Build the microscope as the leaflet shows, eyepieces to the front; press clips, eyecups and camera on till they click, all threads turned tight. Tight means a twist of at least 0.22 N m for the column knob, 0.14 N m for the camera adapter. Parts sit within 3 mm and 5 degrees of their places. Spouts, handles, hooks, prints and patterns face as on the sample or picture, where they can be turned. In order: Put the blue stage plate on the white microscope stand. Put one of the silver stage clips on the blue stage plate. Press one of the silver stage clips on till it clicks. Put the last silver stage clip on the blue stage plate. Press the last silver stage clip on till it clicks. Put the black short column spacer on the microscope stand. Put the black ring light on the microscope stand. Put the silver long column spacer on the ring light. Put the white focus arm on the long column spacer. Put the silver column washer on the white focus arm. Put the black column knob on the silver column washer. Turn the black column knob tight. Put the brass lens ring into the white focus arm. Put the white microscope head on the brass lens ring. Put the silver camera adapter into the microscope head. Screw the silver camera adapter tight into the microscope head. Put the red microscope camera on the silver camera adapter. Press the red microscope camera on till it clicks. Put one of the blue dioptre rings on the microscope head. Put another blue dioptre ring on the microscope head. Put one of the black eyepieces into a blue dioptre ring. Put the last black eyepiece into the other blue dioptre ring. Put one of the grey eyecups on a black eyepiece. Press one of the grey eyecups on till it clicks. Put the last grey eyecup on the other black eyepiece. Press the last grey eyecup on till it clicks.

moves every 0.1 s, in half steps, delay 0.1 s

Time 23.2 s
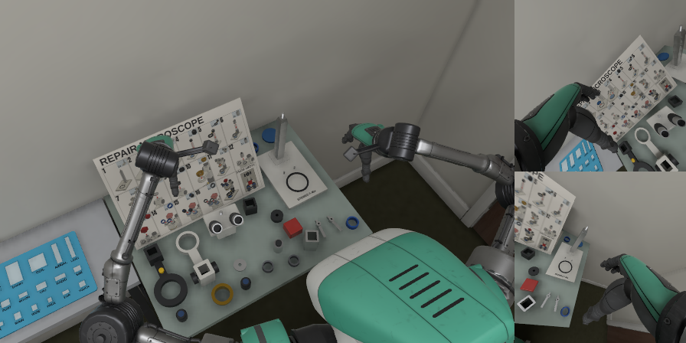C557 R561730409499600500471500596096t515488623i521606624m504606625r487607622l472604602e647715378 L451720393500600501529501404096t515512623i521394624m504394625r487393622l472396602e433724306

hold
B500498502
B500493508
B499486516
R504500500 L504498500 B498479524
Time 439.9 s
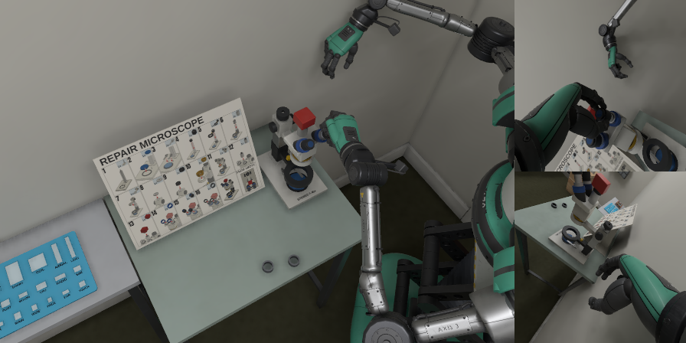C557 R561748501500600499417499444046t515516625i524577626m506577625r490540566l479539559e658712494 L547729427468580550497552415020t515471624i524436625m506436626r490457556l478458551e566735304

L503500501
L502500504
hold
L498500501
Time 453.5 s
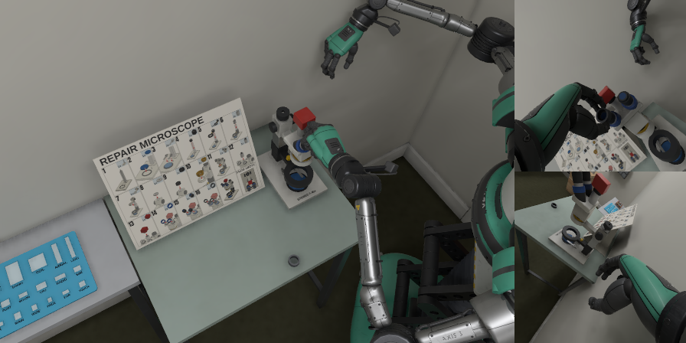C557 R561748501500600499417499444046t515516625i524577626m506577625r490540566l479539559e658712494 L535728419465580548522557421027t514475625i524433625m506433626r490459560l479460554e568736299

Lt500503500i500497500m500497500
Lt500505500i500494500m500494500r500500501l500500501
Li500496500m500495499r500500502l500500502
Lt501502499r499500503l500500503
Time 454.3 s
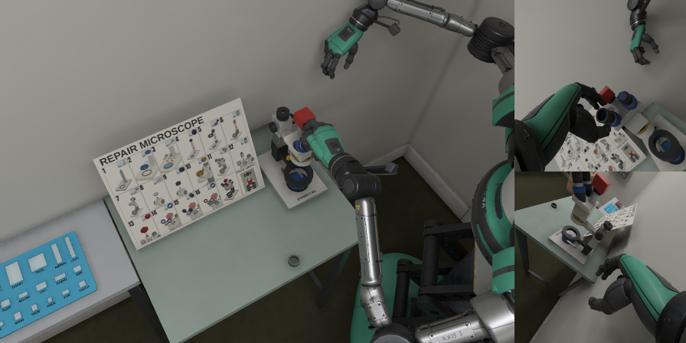C557 R561748501500600499417499444046t515516625i524577626m506577625r490540566l479539559e658712494 L535728419465580548522557421039t515480624i524427625m506426625r490459563l478460557e568736299

L506482490499502498500
L505484491r500501501l501501501
L502490495501502497500r500501501
hold
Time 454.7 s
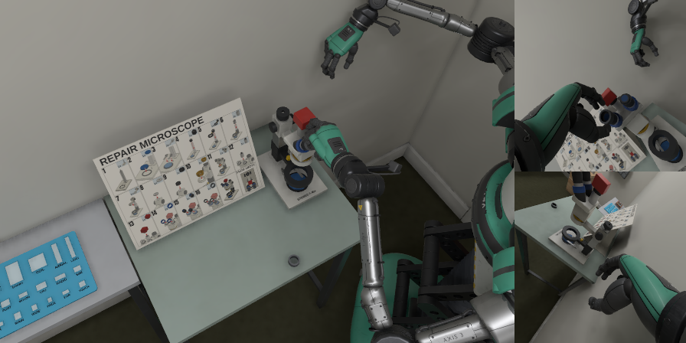C557 R561748501500600499417499444046t515516625i524577626m506577625r490540566l479539559e658712494 L536725417466581548522556420039t515480624i524427625m506426625r490459565l478460559e567735297

hold
Lt500497500i500503500m500503500
Lt500492500i500509500m500509500
Lt500489500i500512500m500512500
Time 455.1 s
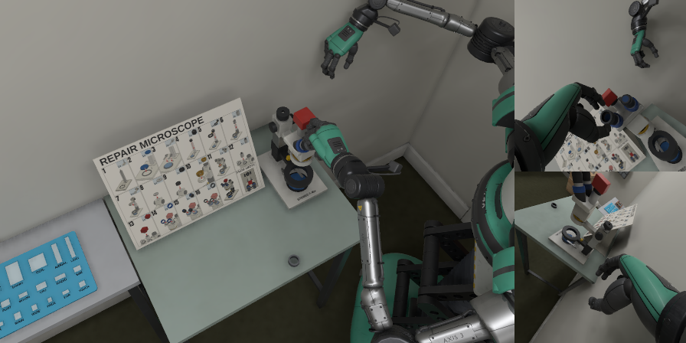C557 R561748501500600499417499444046t515516625i524577626m506577625r490540566l479539559e658712494 L536725417467581549522557421036t515479624i524428625m506428625r490460566l479461559e567734297

Lt500490500i500511500m500511500
Lt500492501i500506500m500505500
Lt500498501m500503500
Lt500497500
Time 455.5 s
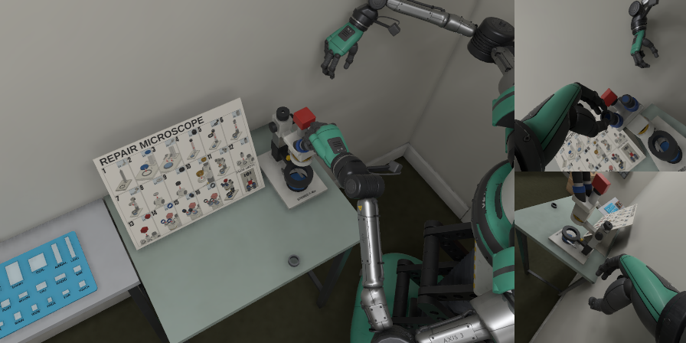C557 R561748501500600499417499444046t515516625i524577626m506577625r490540566l479539559e658712494 L536725417467581549522557421014t515468624i524440626m506439625r490460566l479461559e567734297

Lt500497498i499503499m500503499
Lt500498500i500501500m500501500
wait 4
L500500500
L497508504
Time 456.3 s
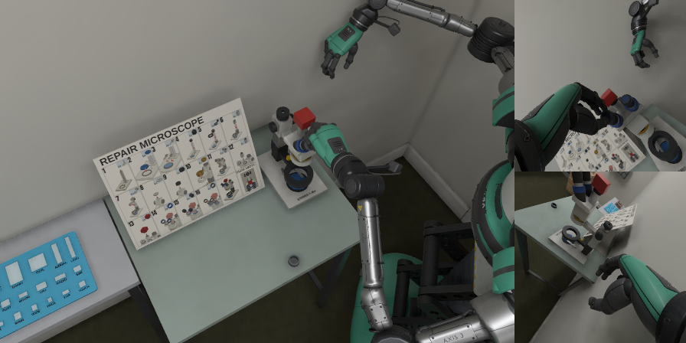C557 R561748501500600499417499444046t515516625i524577626m506577625r490540566l479539559e658712494 L536725417467581549522557421009t515465625i524441626m506441625r490460566l479461559e567734297

L495514509
L495516509
L495518509
L494518510t501500499i500499500
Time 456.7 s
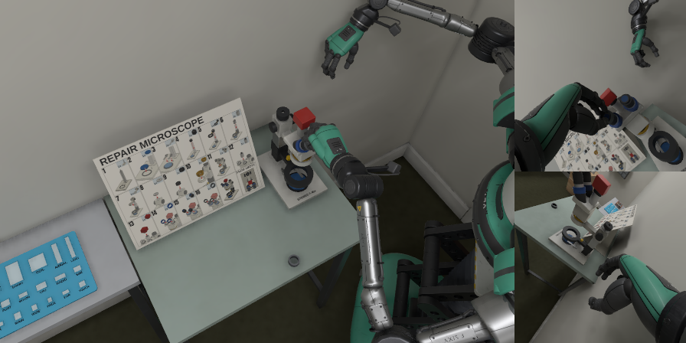C557 R562747501499600500417499444046t515516625i524577626m506577625r490540566l479539559e658712494 L536726418467580549522557421010t514466625i524442625m506441625r490460566l479461559e567735298

hold
L492520511m501500500
Li500498500m501499500
L494522510t502499500
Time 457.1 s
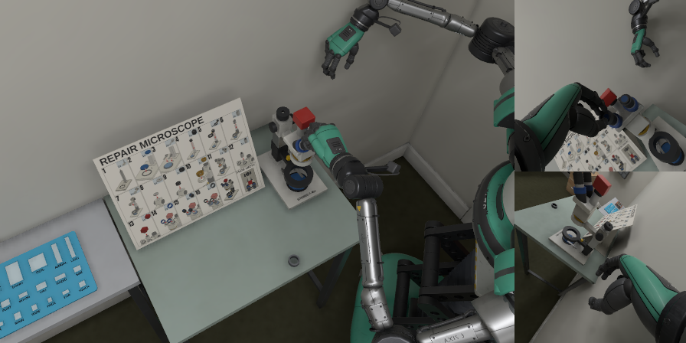C557 R562747501499600500417499444046t515516625i524577626m506577625r490540566l479539559e658712494 L536726418467580550521558421010t514467624i524442625m506441625r490460566l479461559e567735298

Lt502495499i499501500m500502499
Lt502493499i500503500m500503499r500500498l500500498
hold
Lr500500497
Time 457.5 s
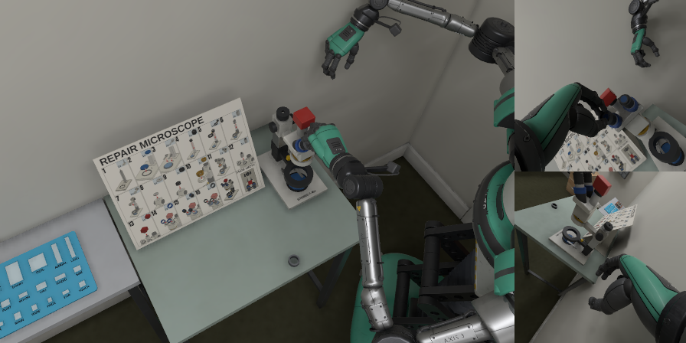C557 R562747501499600500417499444046t515516625i524577626m506577625r490540566l479539559e658712494 L536726418467580550521558421009t513466624i523441625m507443624r490460565l479461558e567735298

Ll500499498
L492524511r500499498
L491528513r500499498
L491528513t503494498r500499498l501500498
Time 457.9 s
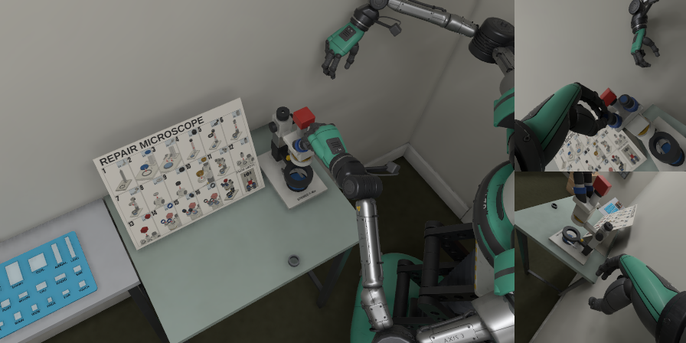C557 R562747501499600500417499444046t515516625i524577626m506577625r490540566l479539559e658712494 L536726418467580550521558421008t512466624i524443625m507444624r490459562l478460556e567736298

L491530513t503494498r500500497l501499498
L489532514t503496499i499500500m500499500r500499498l500499498
Lt503497499l500500499
Lt504496499
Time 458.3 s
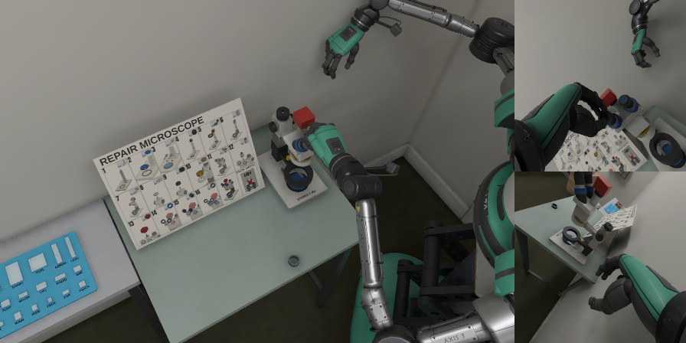C557 R562747501499600500417499444046t515516625i524577626m506577625r490540566l479539559e658712494 L536726418466579551521559422008t512466624i523443624m507444624r490459560l479459554e567736298

Lt505491498i500501500m499502500r500500499
Lt505486496i500503499m499504498l500499499
Lt505484495i500504499m499505498r500500498
Lt505484495i499505499r500499498l500499498
L491532513t505483495i499506499
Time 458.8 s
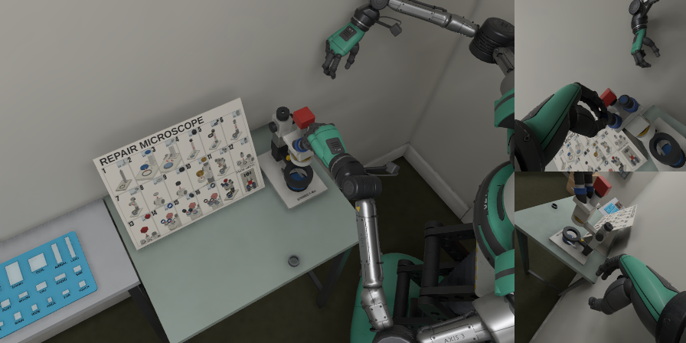C557 R562747501499600500417499444046t515516625i524577626m506577625r490540566l479539559e658712494 L536726419466579551521559422006t511466623i523443624m506447622r490458558l478459553e567736298

Lt505485495
Lt505488496i499506498r500499499
Lt505492498i499505499m501498501l500500499
L495506507497500499500t505495499i499504499m501497502
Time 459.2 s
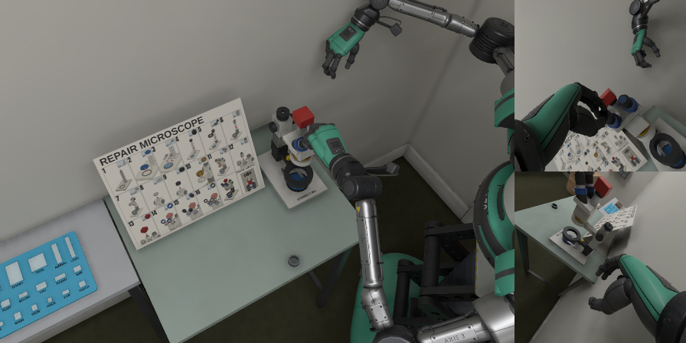C557 R562747501499600500417499444046t515516625i524577626m506577625r490540566l479539559e658712494 L536726419466579551521559422004t511463623i524441625m505448622r490457557l478458552e568736298

L495514507496500497500t505496500m501496502
L494518505495498498500t504498500i500502500l501500500
L501512497t503500500i500499500m500498501r500501501l501500502
L505504496t503501500m500498501r500501502l501501502
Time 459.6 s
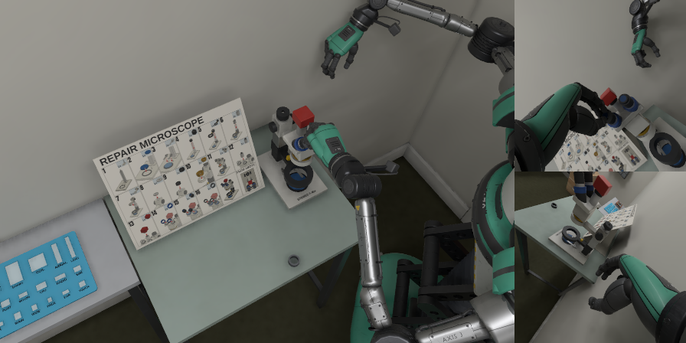C557 R562747501500600500417499444046t515516625i524577626m506577625r490540566l479539559e658712494 L536726418466580550522558421004t513463623i523444624m506444624r490457556l478458551e567736298

L502496499r500502503l501501503
L501492497r500501503l500501503
L503492496t501498500r500501503
Lt500501501i501498501m500498501r500501504l500501503
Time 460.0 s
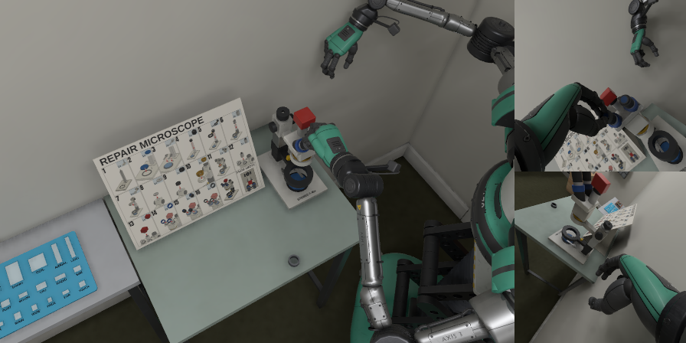C557 R561748502500600499417499444046t515516625i524577626m506577625r490540566l479539559e658712494 L536726418467581549522557421007t515464623i523442624m506443625r490459560l479460554e567735298

hold
hold
Lm500499500r500500502l500500502
hold
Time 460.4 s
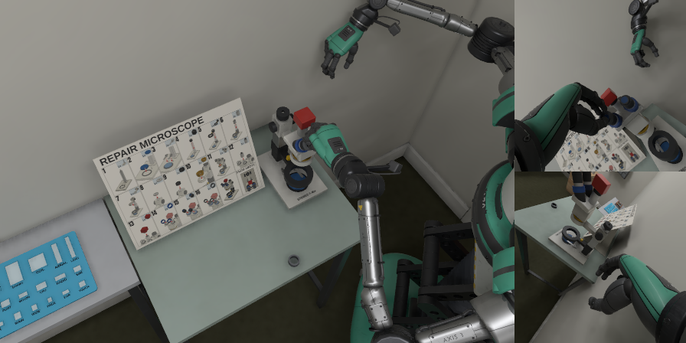C557 R561748501500600499417499444046t515516625i524577626m506577625r490540566l479539559e658712494 L536725417467581549522557421010t515465624i524441625m506441626r490459563l479461557e567735297

L501496497r500500502
L503494496r500500502l501500501
L504490489t500504500i500496500m500496500
L507490477497502499500l500500501
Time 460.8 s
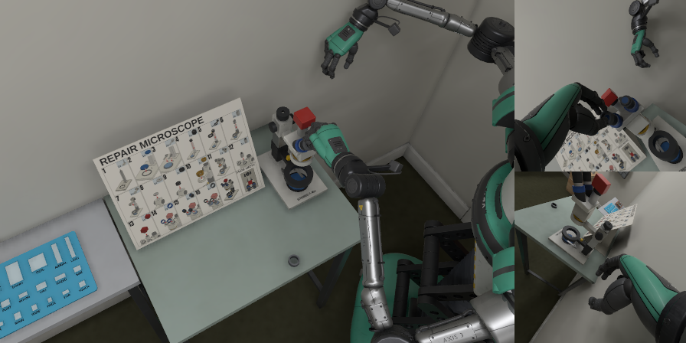C557 R561748501500600499417499444046t515516625i524577626m506577625r490540566l479539559e658712494 L537725417467581549522557421010t515466624i524440625m506441625r490460566l479461559e567735297

L503506465492508497500t500505500i500496500m500495500l500500501
L494538454485514496500t500506500i500495500m500495500
L485564445481518493500
L482576440479518493500t500507500i500493500m500494500
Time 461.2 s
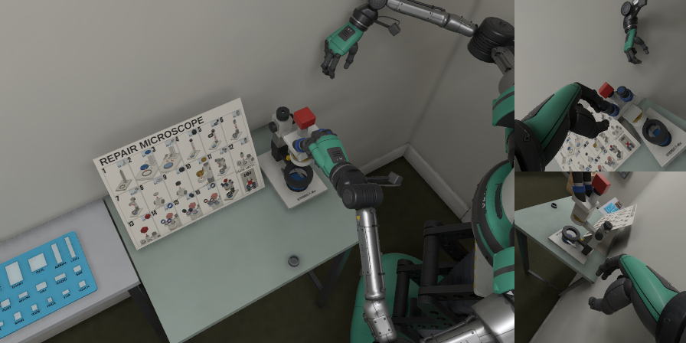C557 R561748501500600499417499444046t515516625i524577626m506577625r490540566l479539559e658712494 L537727410470584545518552416021t515471624i524436625m506435625r490459566l479461560e568732291

L481582438476520492500t500503500i500497500m500497500
L482584440476522492500t500507500i500493500m500493500
L484586443476522492500
L485588445476520492500
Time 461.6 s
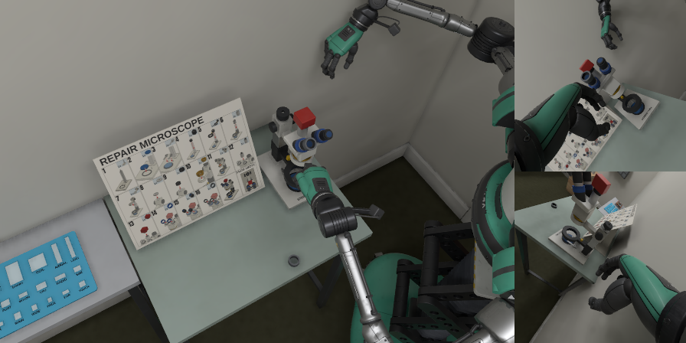C557 R561748501500600499417499444046t515516625i524577626m506577625r490540566l479539559e658712494 L533747395482593533506534406035t515478624i524428625m507428625r490459566l479461560e572730282

L486592447476520492500
L487594451476522492500
L487594455476522492500
L487592455477520493500
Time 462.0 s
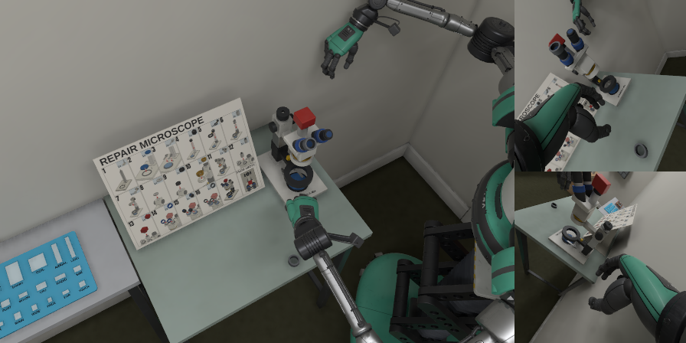C557 R561748501500600499417499444046t515516625i524577626m506577625r490540566l479539559e658712494 L530767384492598518493518402041t515481624i524425625m507425625r490459566l479461560e573732280

L488588457477520493500
L490584460480518494500
L492572470484514494500
L496558482
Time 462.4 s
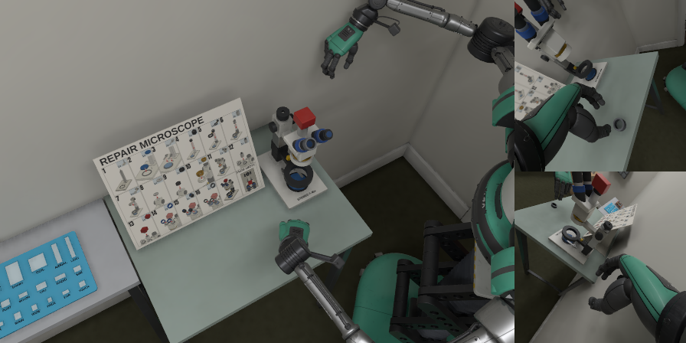C557 R561748501500600499417499444046t515516625i524577626m506577625r490540566l479539559e658712494 L528786374499600503480503402041t515481624i524425625m507425625r490459566l479461560e573735284

L498538492496504500500
L501522497
L500510500
hold
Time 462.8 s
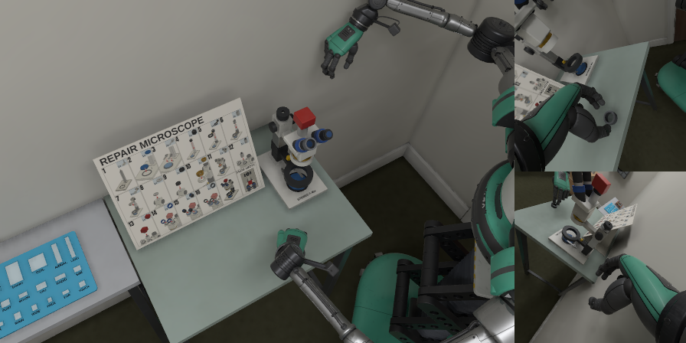C557 R561748501500600499417499444046t515516625i524577626m506577625r490540566l479539559e658712494 L527793373499600500477500403041t515481624i524425625m507425625r490459566l479461560e573738287

hold
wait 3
R500498500 L500502500
L500508500
L500518500e499500503
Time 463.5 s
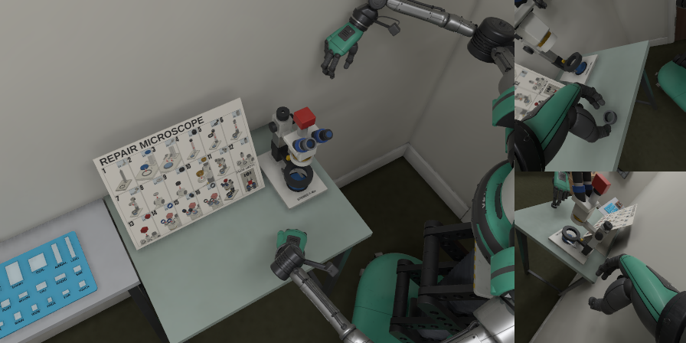C557 R561748501500600499417499444046t515516625i524577626m506577625r490540566l479539559e658712494 L527794373499600500477500403041t515481624i524425625m507425625r490459566l479461560e573738287

L500526500
L500528500
L502528499
L500520500
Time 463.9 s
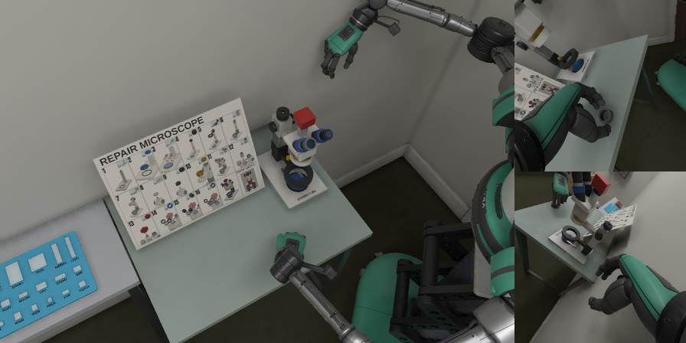C557 R561748501500600499417499444046t515516625i524577626m506577625r490540566l479539559e658712494 L527800373499600500477500403041t515481624i524425625m507425625r490459566l479461560e573739288

L500510500
hold
hold
Lt500496500i500503500m500503500
Lt500494500i500505500m500505500
